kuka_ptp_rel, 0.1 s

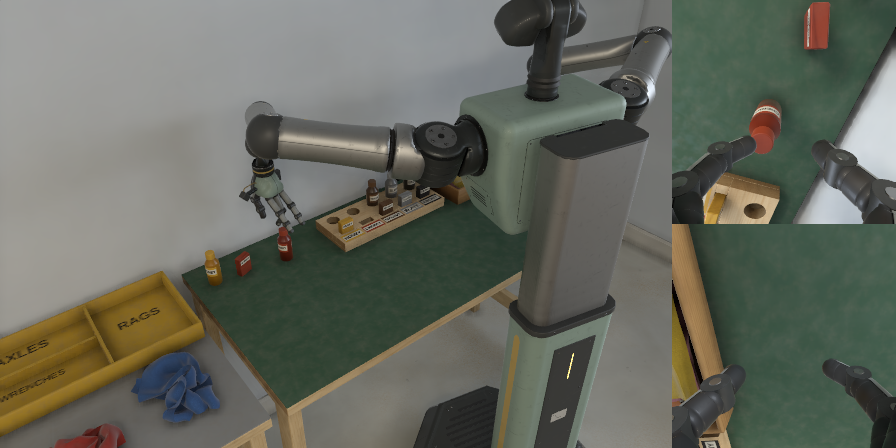R joints 106 61 -116 118 -76 1 -47, 446 -318 149, 0 0 -100, -97 -22 0, 61, tips 0 -40 145, 23 101 131, 0 39 147, -23 103 129. L joints 111 65 -126 86 -73 10 -42, 512 504 150, 0 0 -100, 88 47 0, 44, tips 0 32 145, 23 -102 129, 0 -30 146, -23 -102 129. Torso joints 774. Base. Camera -879 807 1083, 78 -28 -57, -37 -93 -6

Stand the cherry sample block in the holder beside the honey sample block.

R: GRIP(61.8)
L: PTP_REL {A1 -0.46, A2 0.76, A3 -0.32, A4 -3.05, A5 0.02, A6 0.27, A7 -2.19}
L: GRIP(44.7)
